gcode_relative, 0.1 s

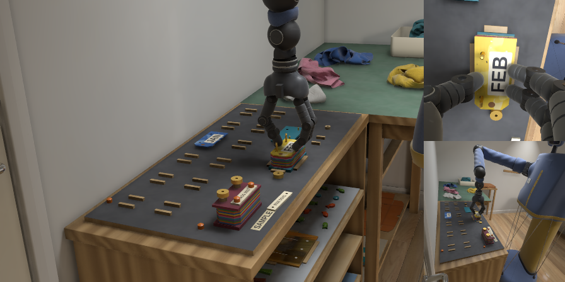R 568 -96 73, -2 0 -100, -98 -21 2, 30, tips 0 -26 177, 15 27 179, -15 27 179. Base. Camera -189 1099 617, 60 -72 -36, -78 -62 -6

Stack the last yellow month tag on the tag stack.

G91 G1 X0.0 Y-0.3 Z5.8 A0.0 B0.0 C0.0 S32.6
M100 (thumb) 0.0 -5.6 1.0
M100 (index) 0.0 3.9 0.9
M100 (middle) 0.0 4.4 0.9
